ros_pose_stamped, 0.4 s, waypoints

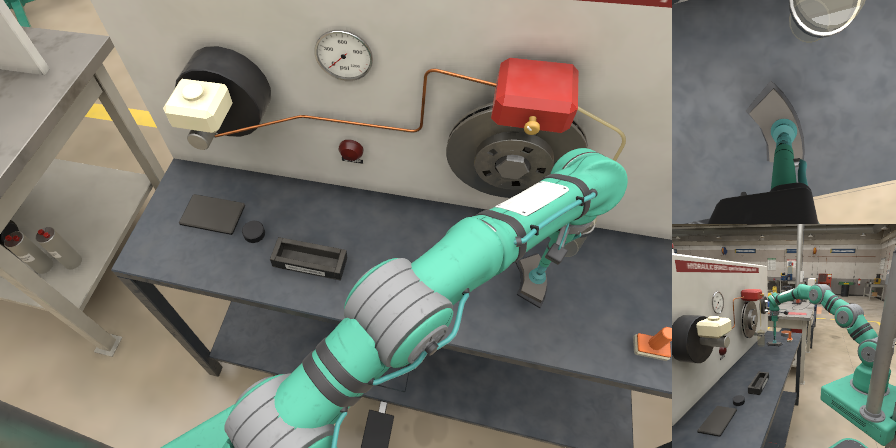R 764 94 861, 0 0 -100, 65 -76 1, 0. Camera 242 -151 1799, 22 51 -83, 86 -50 -8
pose: {position: {x: 0.7636, y: 0.0939, z: 0.8614}, orientation: {x: 0.937, y: 0.349, z: 0.001, w: 0.002}}
gripper: {position: 0.0000}

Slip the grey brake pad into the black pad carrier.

pose: {position: {x: 0.7330, y: 0.0768, z: 0.9047}, orientation: {x: 0.929, y: 0.369, z: 0.017, w: 0.005}}
